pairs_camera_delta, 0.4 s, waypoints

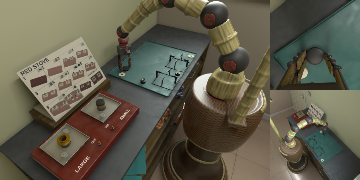R -75 -175 1369, 2 74 67, 89 -32 33, 56. Base. Camera 816, -2 -74 -67

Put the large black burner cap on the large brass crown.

position x=+0 y=-8 z=-8 grip=-8 | base forward=+0 left=+0 turn_left=+0.0
